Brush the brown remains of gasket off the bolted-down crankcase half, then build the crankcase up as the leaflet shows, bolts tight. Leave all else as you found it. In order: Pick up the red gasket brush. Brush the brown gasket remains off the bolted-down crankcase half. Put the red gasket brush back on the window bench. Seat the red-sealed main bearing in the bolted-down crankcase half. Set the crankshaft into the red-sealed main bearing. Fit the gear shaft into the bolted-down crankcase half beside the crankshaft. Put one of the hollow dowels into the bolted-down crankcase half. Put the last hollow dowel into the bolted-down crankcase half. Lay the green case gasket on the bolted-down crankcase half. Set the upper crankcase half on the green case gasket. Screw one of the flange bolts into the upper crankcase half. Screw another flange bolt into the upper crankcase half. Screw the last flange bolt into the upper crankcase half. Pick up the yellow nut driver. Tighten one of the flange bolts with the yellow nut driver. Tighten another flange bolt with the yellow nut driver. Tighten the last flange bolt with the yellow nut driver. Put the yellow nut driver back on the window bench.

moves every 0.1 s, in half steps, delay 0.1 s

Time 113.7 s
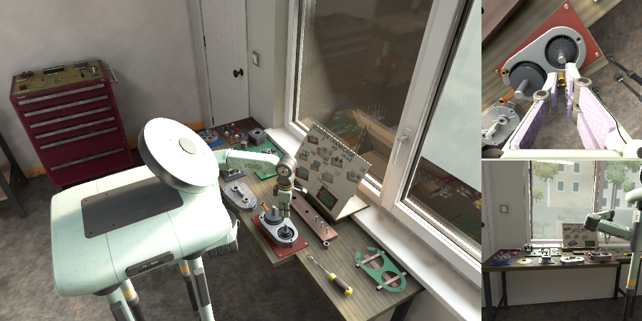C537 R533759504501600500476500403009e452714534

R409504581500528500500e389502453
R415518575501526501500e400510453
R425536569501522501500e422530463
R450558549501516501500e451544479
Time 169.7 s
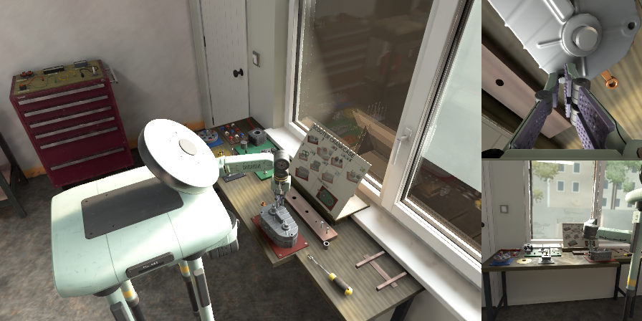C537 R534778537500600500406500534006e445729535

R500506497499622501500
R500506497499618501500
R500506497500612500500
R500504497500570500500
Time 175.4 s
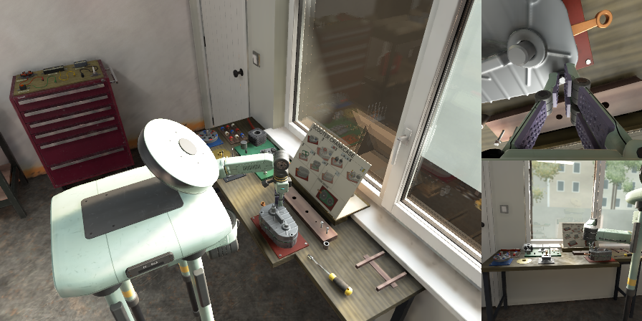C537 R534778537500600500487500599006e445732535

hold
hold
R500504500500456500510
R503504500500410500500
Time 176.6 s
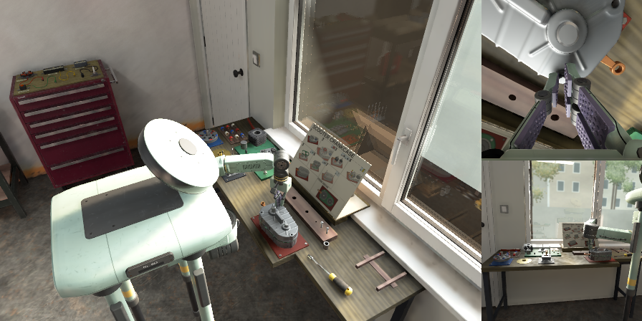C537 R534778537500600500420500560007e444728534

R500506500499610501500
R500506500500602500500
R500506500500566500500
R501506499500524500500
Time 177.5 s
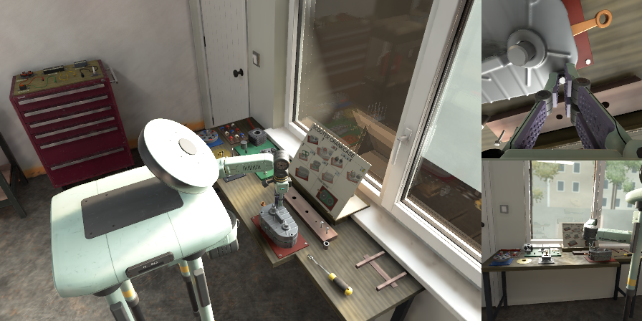C537 R534778537500600500488500599006e445732535

hold
R501502499500454500510
R503504500500408500500
R503506500500392500500
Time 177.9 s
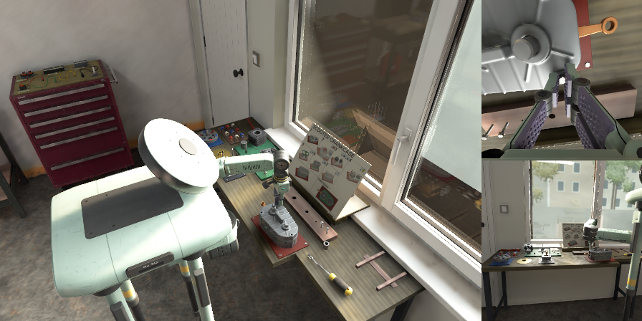C537 R534778536500600500464500593007e445731535

R501506501500392500495
R498506504500390500486
R498506504500406500500
R500506500500482500500
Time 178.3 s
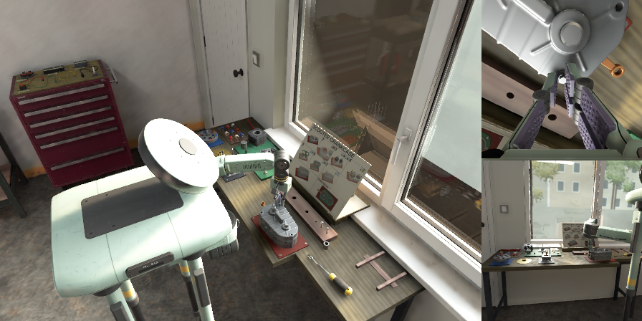C537 R534778537500600500408500540009e445727534

R501506499500562500500
R501506499499602501500
R501506499499612501500
R500506500500610500500
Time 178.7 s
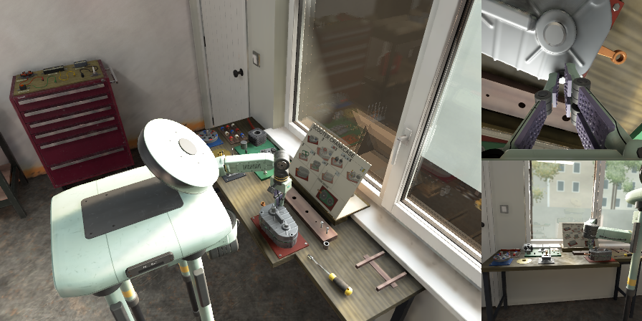C537 R534778537500600500427500568007e445728534

R500506500500602500500
R500506500500566500500
hold
hold
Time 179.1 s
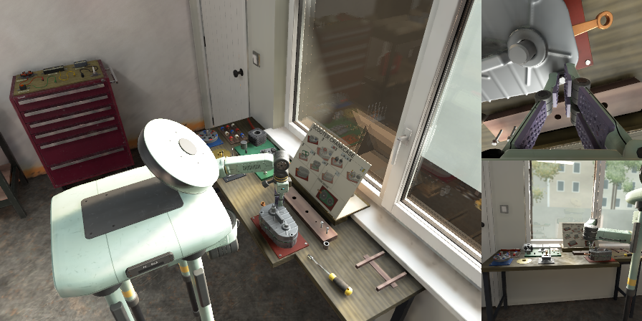C537 R534778537500600501486499599006e445731535

hold
R500500500500500500500
hold
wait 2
R500502500500456500510
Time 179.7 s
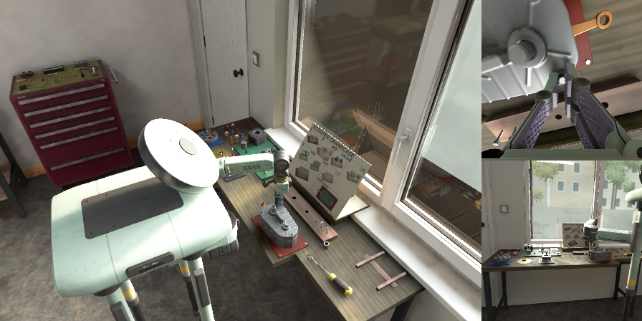C537 R534778537500600501486499599006e445731535

R503504500499408499500
R503506500499392499500
R501506504500390500489
R500506506499388501500
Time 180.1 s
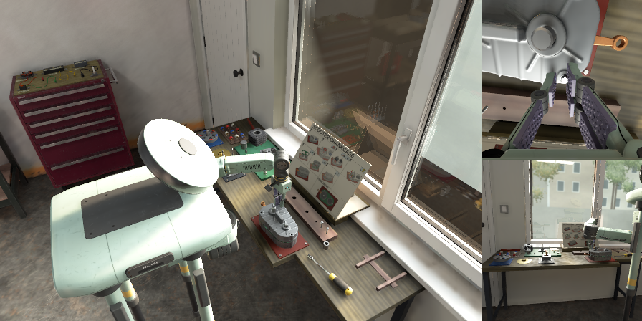C537 R535778536501600500438500578016e445729534

R498506504500402500500
R500506500500484500500
R501506499500566500500
R501506499500606500500
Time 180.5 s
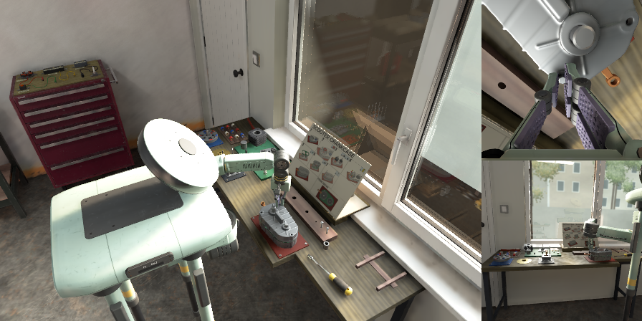C537 R534778537500600500406500533007e444726534

R500506497500614500500
R499506499500614500500
R499506499500608500500
R501506499500568500500
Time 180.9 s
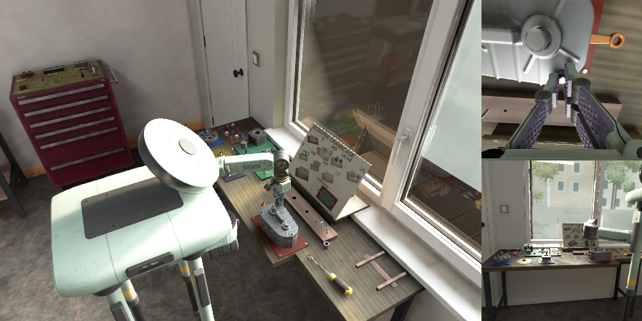C537 R534778537500600500459500591007e445730535

R501506499
hold
hold
R500500500500500500500
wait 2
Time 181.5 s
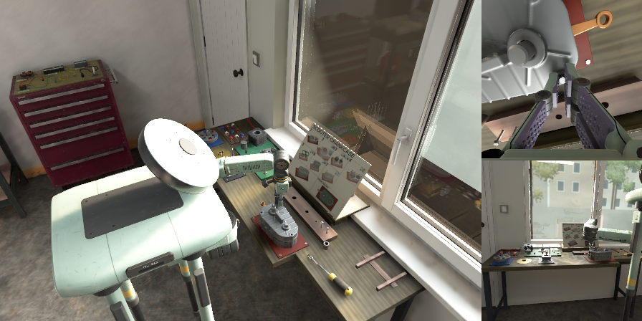C537 R534778537500600500487500599006e445731535

hold
R501502499500456500510
R503504500500410500500
R503506500500394500500
R501506501500390500495
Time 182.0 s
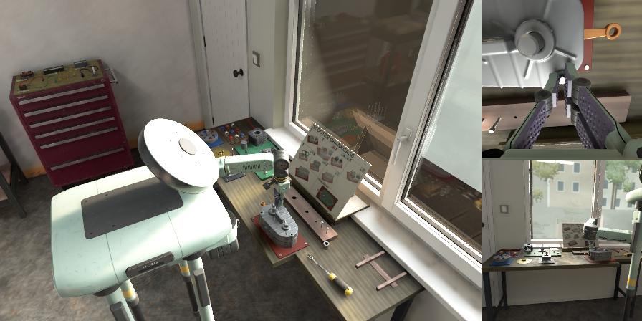C537 R534778536500600500455500589008e445730535

R498506504500386500486
R498506504500402500500
R500506500500482500500
R501506499500566500500
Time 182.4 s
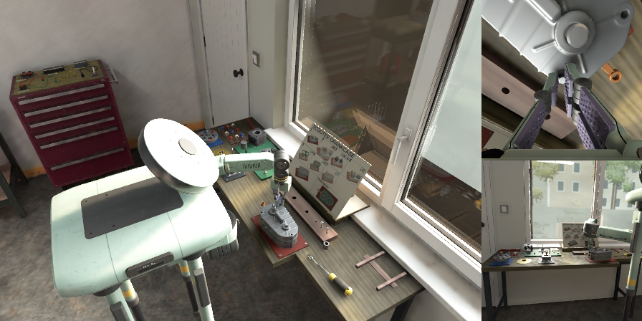C537 R534778537500600500405500531007e444726534

R501506499499606501500
R501506499499610501500
R500506497500614500500
R500506497499604499500
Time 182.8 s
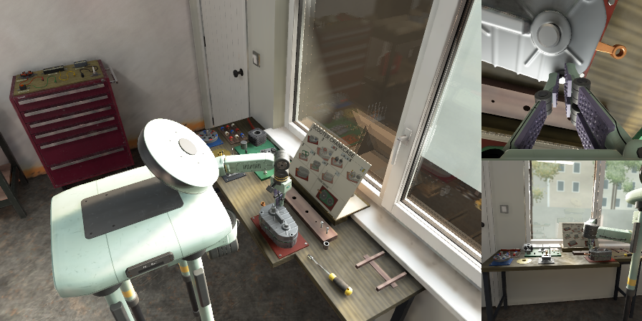C537 R534778537500600500442500581007e445729534

R501506499499570499500
R501506499
R501506499500506500500
hold
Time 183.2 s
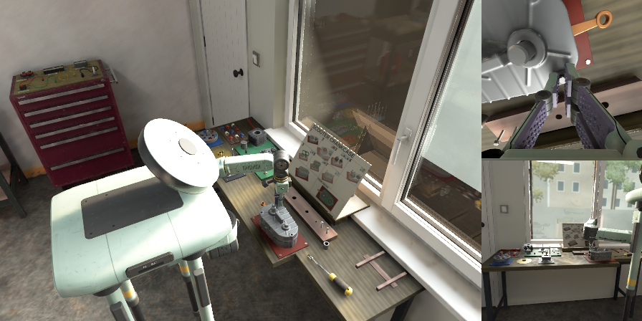C537 R534778537500600500487500599006e445731535

R500500500500500500500
hold
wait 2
R501502499500454500510
R503504500500406500500
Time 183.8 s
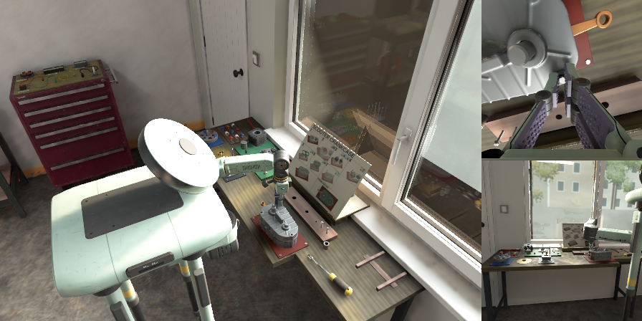C537 R534778537500600500482500598006e445731535

R503504500500390500500
R501506504500386500489
R498506504500386500500
R498506504500404500500
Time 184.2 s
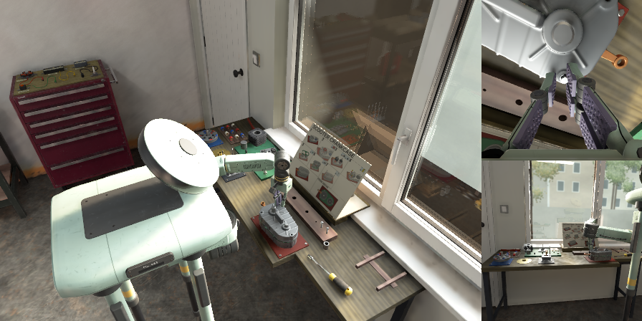C537 R535778536500600500416500554013e445727534

R500506500500480500500
R501506499500566500500
R501506499500608500500
R500506497500614500500
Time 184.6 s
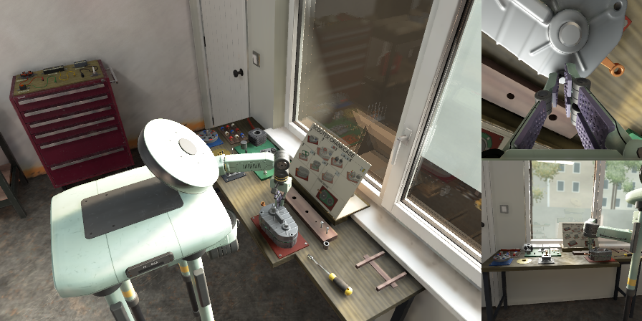C537 R534778537500600500418500557007e445726534

R500506497499616501500
R499506499499608501500
R501506499500570500500
R501506499
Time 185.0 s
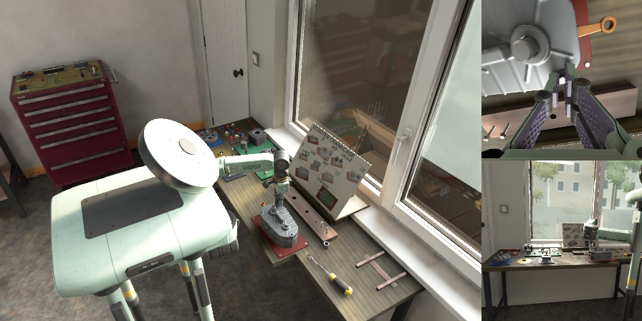C537 R534778537500600501483499598006e445730535

hold
hold
R500500500500500500500
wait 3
R501502499499456499510
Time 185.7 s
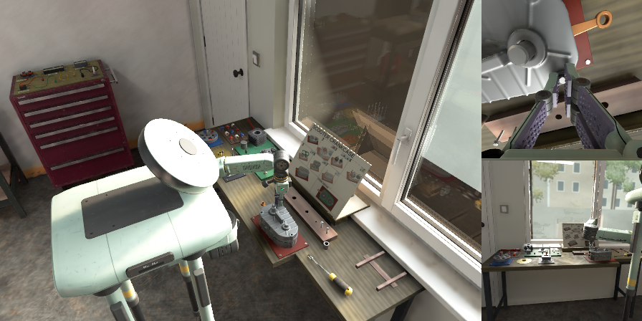C537 R534778536500600501487499599006e445730535

R503504500499406499500
R503504500499388501500
R501506501499388501491
R498506504500386500500
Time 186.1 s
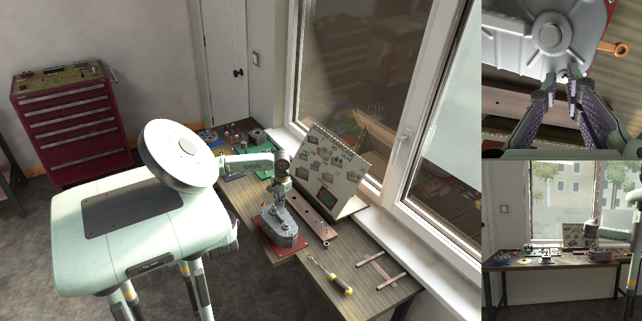C537 R535778536500600500429500570016e445728534

R498506504500400500500
R500506500500482500500
R501506499500568500500
R501506499500608500500
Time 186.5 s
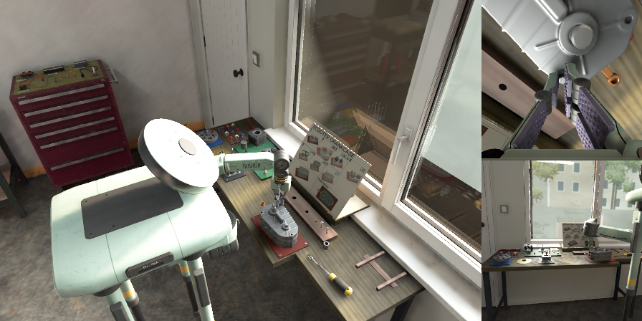C537 R534778537500600500408500539007e444725534

R500506497500616500500
R500506497500618500500
R500506497500608500500
R501506499500572500500
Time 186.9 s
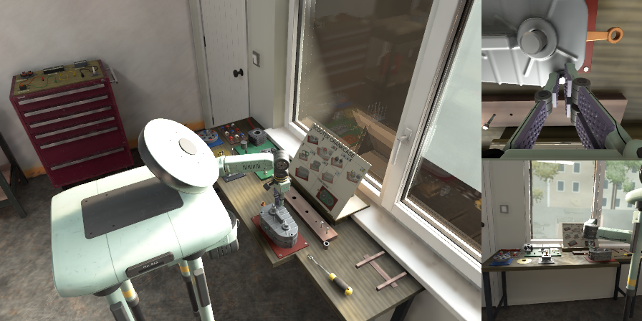C537 R534778537500600500468500595006e445729534

hold
hold
hold
R500500500500500500500
hold
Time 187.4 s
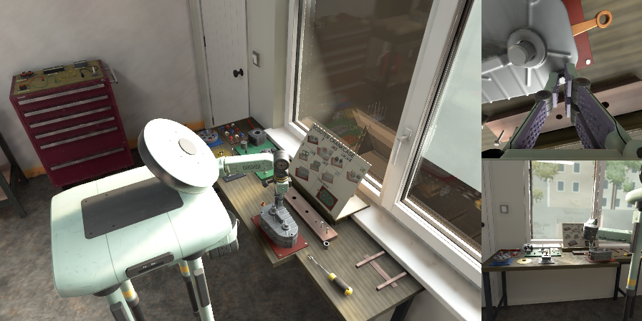C537 R534778537500600500487500599006e445730535

hold
hold
R501502499500454500510
R501504499500406500500
R503504500500388500500
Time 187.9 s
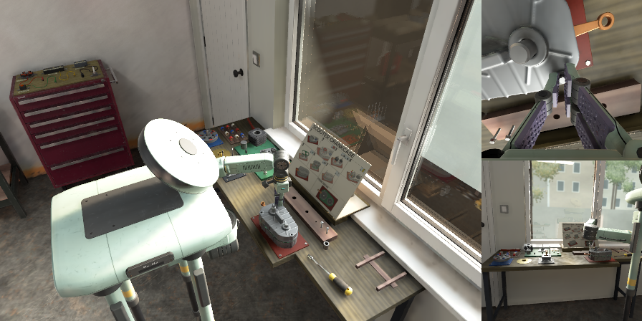C537 R534778536500600500473500596007e445730535

R501506504500388500489
R498506504500384500500
R500506503500400500500
R500504500500480500500
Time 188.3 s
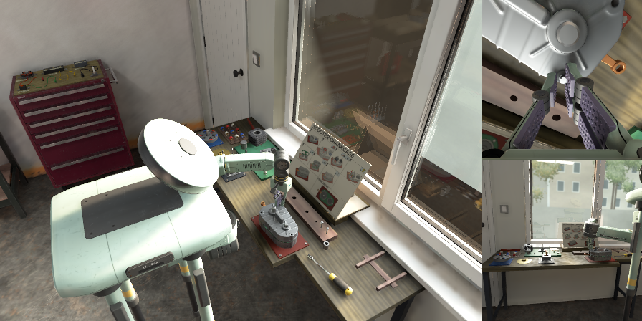C537 R534778537500600501410500544009e444725534

R501506499500566500500
R501506499499608501500
R500506497499616501500
R500506497500616500500
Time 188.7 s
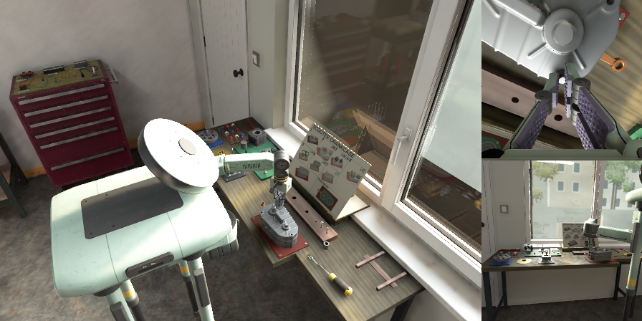C537 R534778537500600500424500565007e445727534

R500506497500608500500
R501506499499568501500
R501506499497526500500
hold
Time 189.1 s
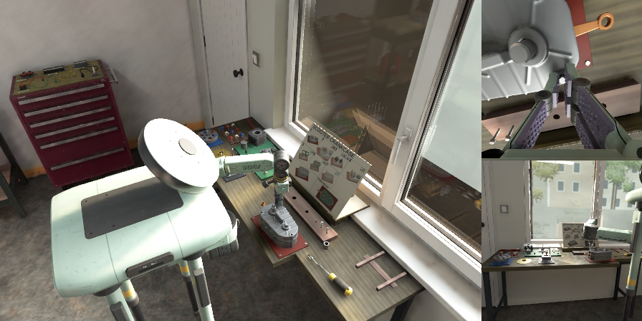C537 R534778536500600501485499599006e445730535

R501504499500502500500
hold
R500500500500500500500
hold
hold
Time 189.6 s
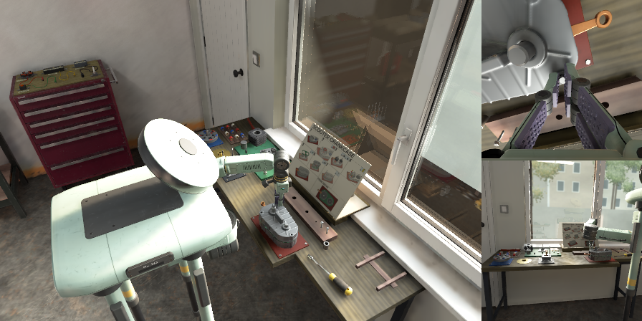C537 R534778536500600500487500599006e445730535

hold
R501504499500452500510
R503506500500404500500
R503506500500386500500
R501506501500382500495
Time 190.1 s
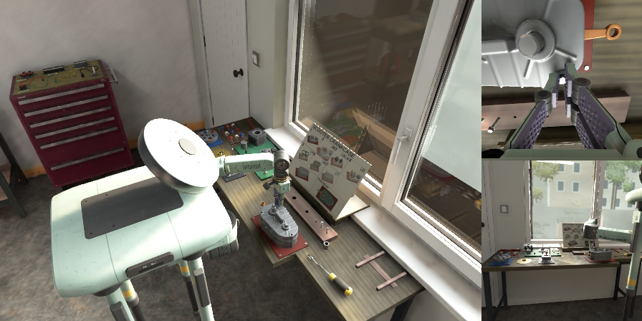C537 R534778536500600500454500589009e445728534

R498506504500382500486
R498506504500396500500
R500506500499480499500
R500506500500566500500
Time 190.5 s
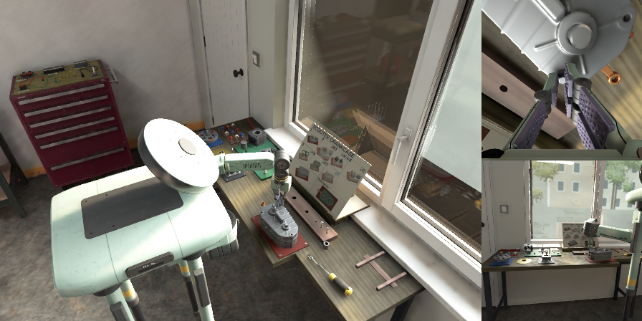C537 R534778537500600500403500526007e445724534

R499506499500608500500
R499506499500620500500
R499506499500618500500
R499506499500612500500
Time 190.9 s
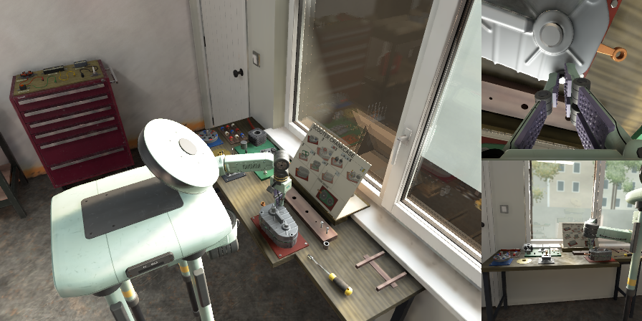C537 R534778537500600500439500579007e444727534

R500506500500570500500
R500506500500526500500
hold
hold
